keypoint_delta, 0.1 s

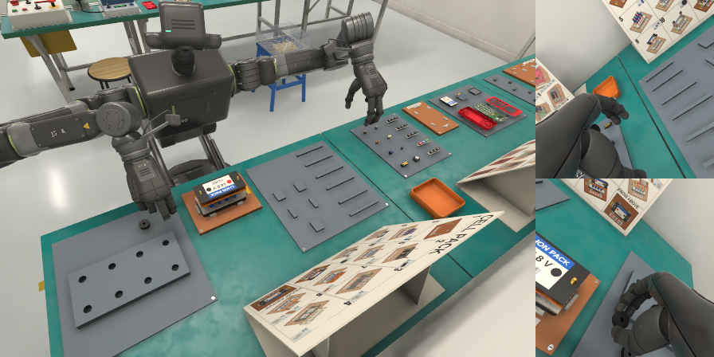R -218 573 404, 0 100 0, 54 0 -84, 18, tips 15 31 124, 23 63 125, 6 64 125, -10 40 61, -21 40 55. L 291 491 700, 0 100 0, -51 0 86, 74, tips 15 -2 124, 24 -91 126, 7 -91 125, -10 -40 66, -21 -39 59. Base. Camera 639, 4 75 66, 100 -5 0

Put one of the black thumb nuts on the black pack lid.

R528469516506500486496500515t501512497i499495499m500494497r500501497l500501498 L500500500503500496498500504t500500500i500500500m500501500l500500500 B500500500
